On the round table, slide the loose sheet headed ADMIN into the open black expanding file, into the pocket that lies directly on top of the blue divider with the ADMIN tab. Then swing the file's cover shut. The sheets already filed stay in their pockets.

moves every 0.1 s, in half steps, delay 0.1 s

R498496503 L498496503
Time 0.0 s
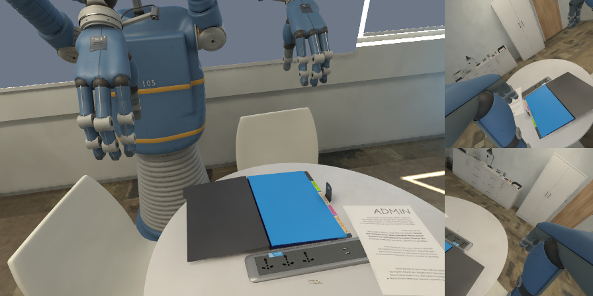C531 R443569386500600500514500401154t526483696i537667699m507668700r478668694e341464461 L560566471500600500486500599154t527517696i537333698m507332700r478331694e472443511

Lt511494502i501495498m500499500
Lt559458501i503477489m500486498r499494498
R496498502 L497496500t592411479i506455473m500464493r498481493
Lt579372447i508446461m501437473r494454477
Lt515365426i507462469m501443467r494454474
Lt471404443i504482483r494464473
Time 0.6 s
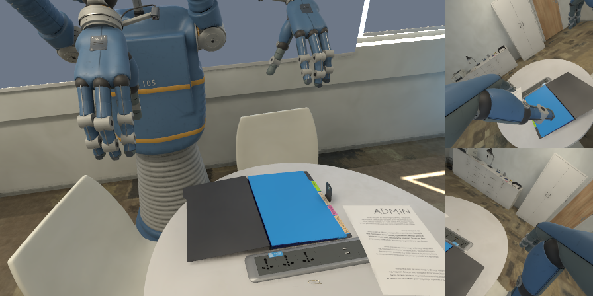C531 R443569386500600500514500401154t526483696i537667699m507668700r478668694e341464461 L560566471500600500486500599098t630407662i544287672m507279683r474296679e472443511

Li502492491m500486487r497482482
Lt484487493i501491489r498491490
Lt492496499
L502506501
L505522496498498499500t497499500
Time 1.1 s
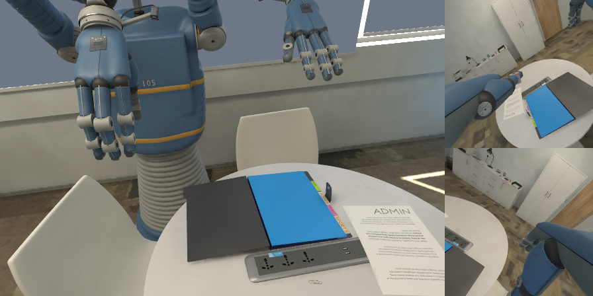C531 R443569386500600500514500401154t526483696i537667699m507668700r478668694e341464461 L560566471500600500486500599044t593336620i546276661m508255663r469269655e472443511

L515552489498494499500t500499499
L526580481496490499500
L535602476494488498500
L539614474494488498500
L539620474493488495500
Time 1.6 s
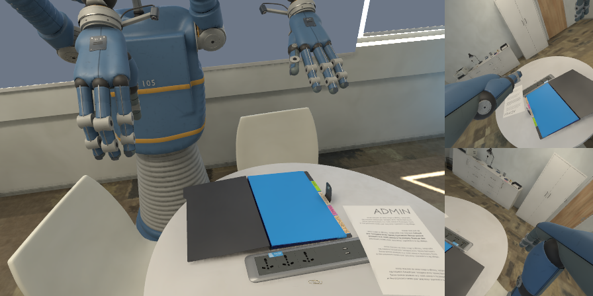C531 R443569386500600500514500401154t526483696i537667699m507668700r478668694e341464461 L565580467500600498481502598044t593335619i546276661m508255663r469269655e486447502

L539622474493486495500
R496496502 L537622472492486494500e590576415
L540620472492486494500e587588412
L540620472492486494500e583598412
L541620470493486495500e579604417
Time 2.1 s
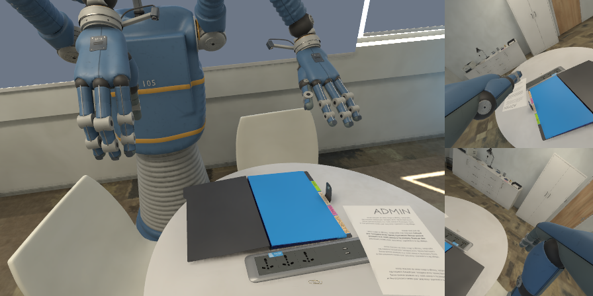C531 R443569386500600500514500401154t526483696i537667699m507668700r478668694e341463461 L574607460501600494471506596044t593335619i546276661m508255663r469269655e505461486

L541622470493486495500e575612419
L540622472493488495500e569618424
L540622472492488494500e564626428
L538620471492488494500e558628436
L538616468492486494500e550624444
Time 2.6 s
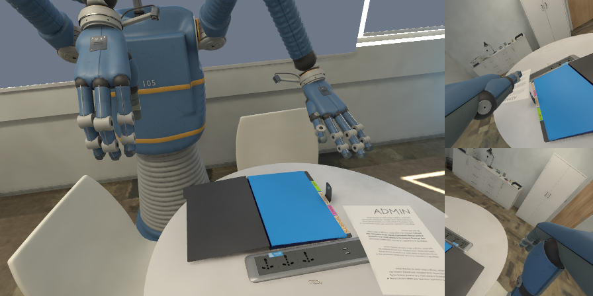C531 R443569386500600500514500401154t526483696i537667699m507668700r478668694e341463461 L584634453504600491462510592044t593335619i546276661m508255663r469269655e520484472

L534610466493488495500e542622451
L528596461493490495500
L521580454495494497500
L514564446
L509552443
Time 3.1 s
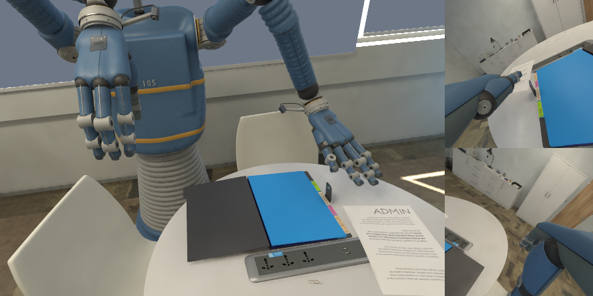C531 R443569386500600500514500401154t526483696i537667699m507668700r478668694e341463461 L591656445505599488456513589044t593335619i546276661m508255663r469269655e527504465

L506546443
L505542445
L505536452
L504526461
L502514477e494536488
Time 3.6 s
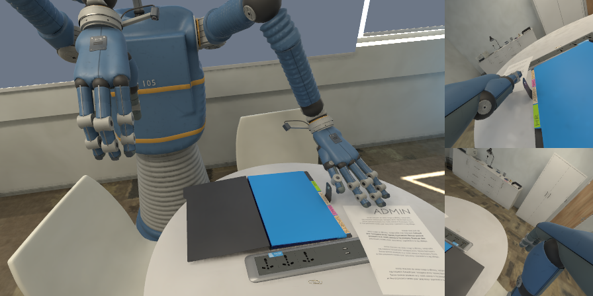C531 R443569386500600500514500401154t526483696i537667699m507668700r478668694e341463462 L593667433506599489456513589044t593335619i546276661m508255663r469269655e528513462

L499504487
hold
L497496500
hold
hold
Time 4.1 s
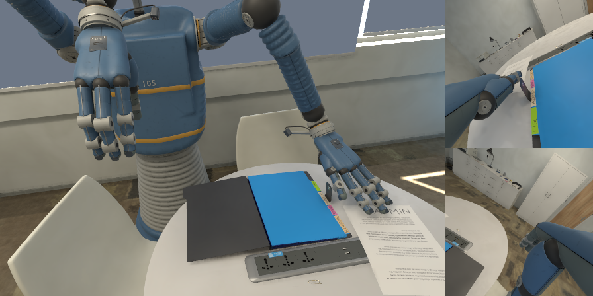C531 R443569386500600500514500401154t526483696i537667699m507668700r478668694e341463462 L593668431506599488456514589044t593335619i546276661m508255663r469269655e526515461

hold
hold
L496492502
hold
hold
hold
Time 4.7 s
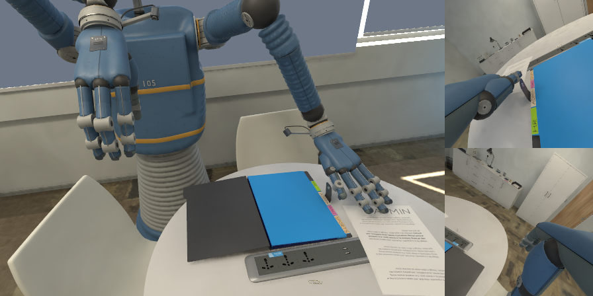C531 R443569386500600500514500401154t526483696i537667699m507668700r478668694e341463462 L593668431507599487456514589044t593335619i546276661m508255663r469269655e526514461

hold
L499498502
L498502503
L498506503
L499508502
L499508502
L497508500
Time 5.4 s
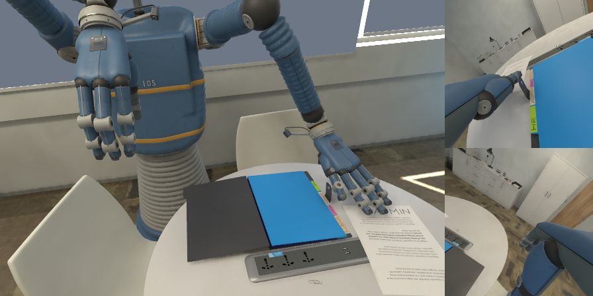C531 R443569386500600500514500401154t526483696i537667699m507668700r478668694e341463462 L593670431506599488456514589044t593335619i546276661m508255663r469269655e527516460

L497508500
L497510500
L499510502
L499510502
L499510502i501495493
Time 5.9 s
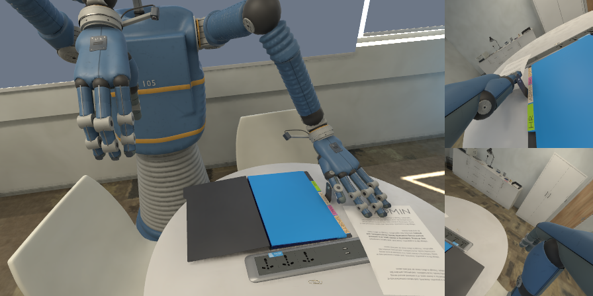C531 R443569386500600500514500401154t526483696i537667699m507668700r478668694e341463462 L593673431507599487456515588044t593335619i546275660m508255662r469269655e527519460

L499496502500500500500i501495492
Li500498496
Li500498495m500501501
Li500499498
Li500498496
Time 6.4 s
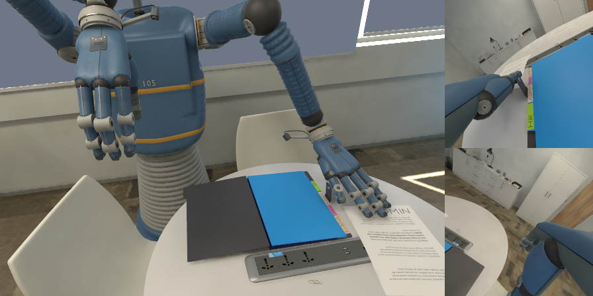C531 R443569386500600500514500401154t526483696i537667699m507668700r478668694e341463461 L593673431507599487456515588045t593335619i547273656m508255662r469269655e527519460

Li500498498
hold
L497496508
L498496513
L499498526
L499498536
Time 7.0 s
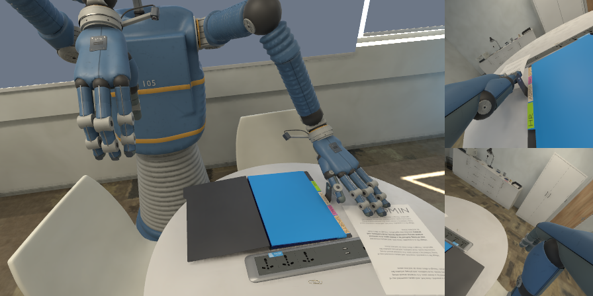C531 R443569386500600500514500401154t526483696i537667699m507668700r478668694e341463462 L593672432507599487456515588046t593335619i547271654m508255662r469269655e528519460

L498500548
L496500556
L497500559502500501500
L497500562
L499500560
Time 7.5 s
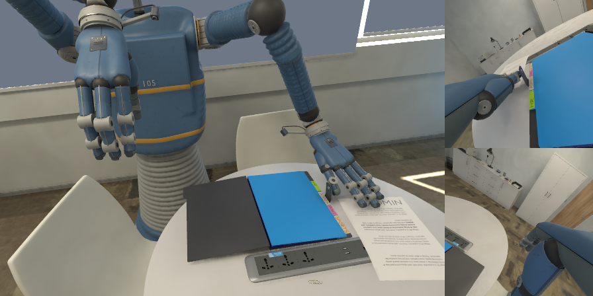C531 R443569386500600500514500401154t526483696i537667699m507668700r478668694e341463461 L593673443507599487456515589046t593335619i547271654m508255662r469269655e531520462

L499502563
L497502562
L497502562
L497500562m500502502
L499500563503498502500
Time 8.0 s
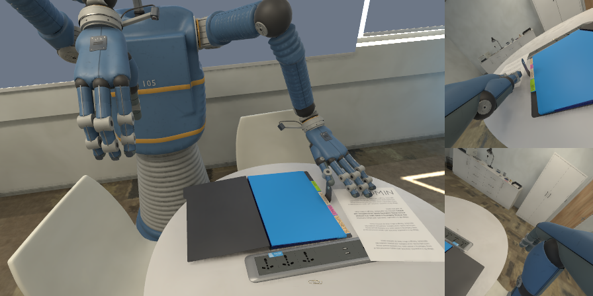C531 R443569386500600500514500401154t526483696i537667699m507668700r478668694e341463461 L593673456507599486456516589047t593335619i547271654m508254661r469269655e537522464

L497500562
L497500562m500503503
L497500562
L499500563
L498500565
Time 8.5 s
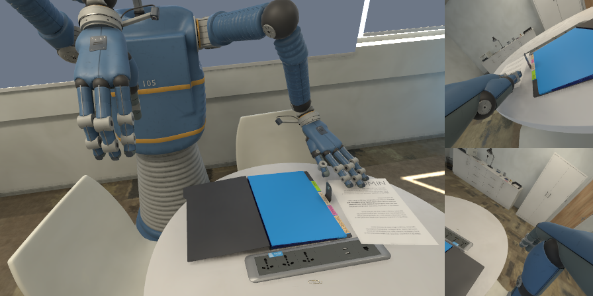C531 R443569386500600500514500401154t526483696i537667699m507668700r478668694e341463461 L593673469508599486456516588046t593335619i547271654m508255661r469269655e543524467

L498500565m500503504
L497500562
L497500562
L498500558
L498500555
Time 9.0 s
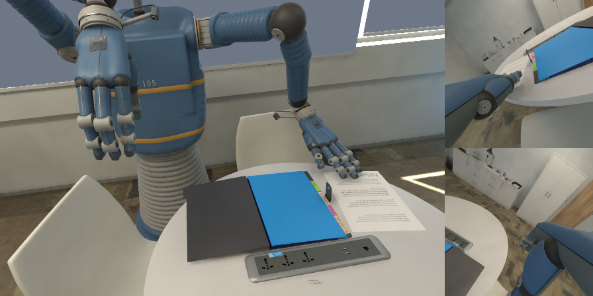C531 R443569386500600500514500401154t526483696i537667699m507668700r478668694e341463461 L593673482508599486456516588046t593335619i547271654m508255662r469269655e550527471

L497500542
L497500532m499503504
L497500518m499504504
L497500510
hold
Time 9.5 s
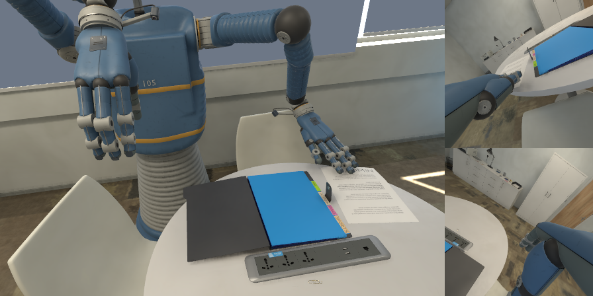C531 R443569386500600500514500401154t526483696i537667699m507668700r478668694e341464461 L592673487508599486456516588046t593335619i547271654m508255662r469269655e553529473

Lm499504504
Lm499504505
hold
L499494502
L499484502
L498464499m500504505
L496446492503502502500
L489426477503506502500m500500499
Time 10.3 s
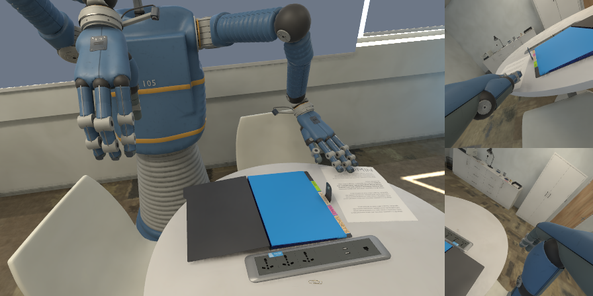C531 R443569386500600500514500401154t526483696i537667699m507668700r478668694e341464461 L592670488507599487455515588044t593335619i547271654m507258666r469269655e551524472

L484414464502508501500m500497496
L478408452502510501500e430416477
L475406445502512501500e424416480
L476406444502514501500e423418484
L477410447502514501500e427422492
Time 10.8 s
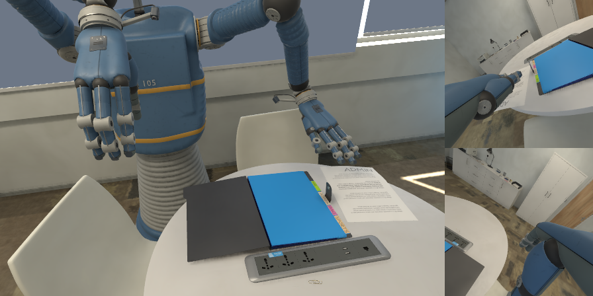C531 R443569386500600500514500401154t526483696i537667699m507668700r478668694e341463461 L589653479505599488461513591046t593335619i547271654m507256663r469269655e538506469

L480426456500512503500e441436497
L483444468
L490466483499504502500
hold
hold
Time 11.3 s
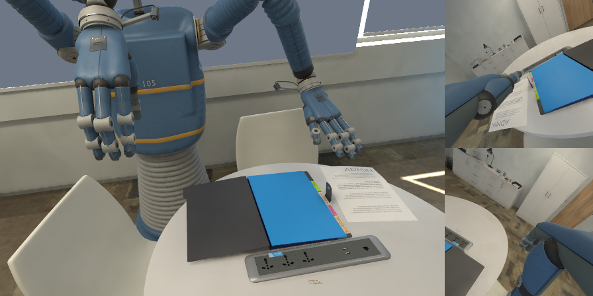C531 R443569386500600500514500401154t526483696i537667699m507668700r478668694e341464461 L585640471503599489467512594046t593335619i547271654m507256663r469269655e528496469

hold
hold
hold
Lt507504501i497505506m500506506r500500501
Lt532537523i491514515m499552533r501527522
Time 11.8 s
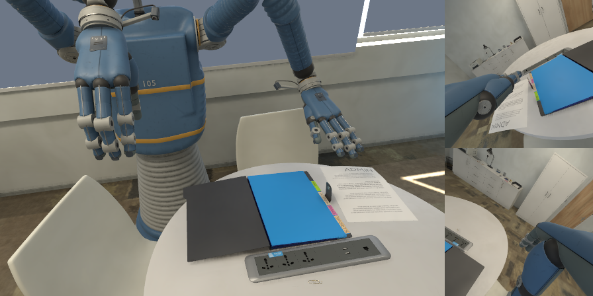C531 R443569386500600500514500401154t526483696i537667699m507668700r478668694e341464461 L585640471503599488468512594046t593335619i547271655m507256663r469269655e529496469

Lt530583552i485538531m500632524r505599535
Lt488625572i485551535m503658460r510652489
Lt417639557i490539523m504609423r511628434
Lt413599527r503561420
Lt437553502i498511504r501512457
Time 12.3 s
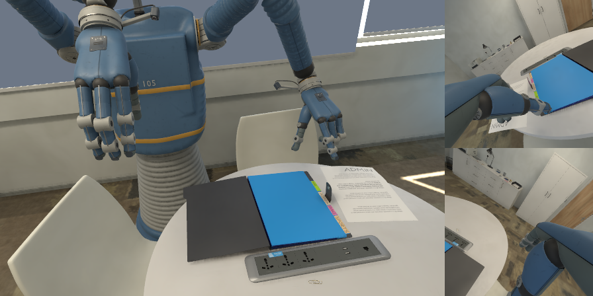C531 R443569386500600500514500401154t526483696i537667699m507668700r478668694e341464461 L585640471503599489468511594080t571483701i528327695m510428631r480433634e528496469

L497496500t476521495m500501495r501501487
Lt489508497r501500496
hold
Rt506503501i500503499
Rt549533503i502515494m500512499r500504499
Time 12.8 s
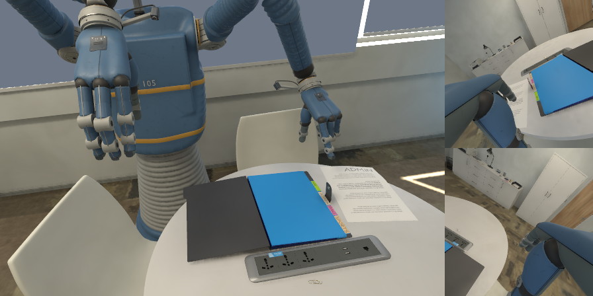C531 R443569386500600500514500401154t527483696i537667698m507668700r478668694e341464461 L585640471503599488468512594109t527517696i526336699m510430620r482435607e529496469

Rt588580485i505539479m500529494r498519493
Rt586622453i508547469m501552482r496533486
Rt531636428i507540468m501560468r493545474
Rt477605437m501534480r494541471
Rt463557466i502508492m500516486r496526479
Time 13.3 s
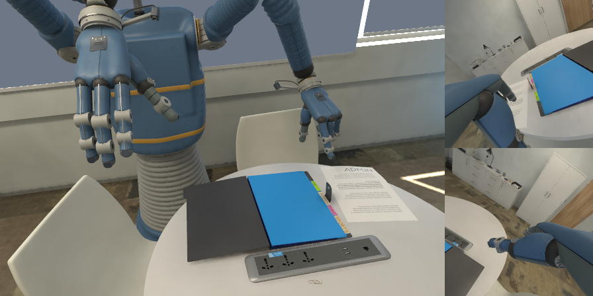C531 R443569386500600500514500401072t627629639i545721664m508733675r472712673e341464461 L585640471503599488468512594109t527518696i526336699m510430620r482435607e529496469

Rt480518490i501506493m500509491r498512488
Rt491505498
hold
hold
Rt499501499
